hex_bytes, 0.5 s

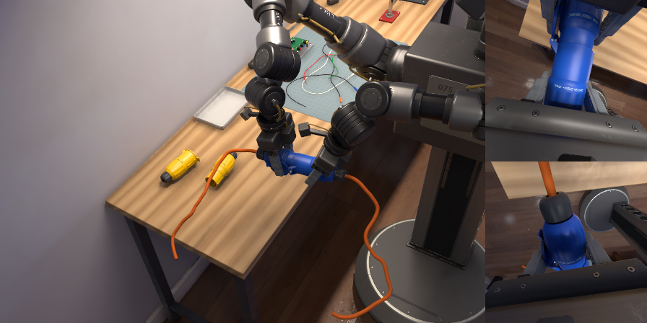R 11 929 898, 17 98 -8, 45 0 90, 59. L 84 937 865, -38 91 19, 45 0 89, 54. Camera 1191, -7 71 70, 99 10 0

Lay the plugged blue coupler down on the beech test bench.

800800800800800800D1F7FF7FE804808803807455
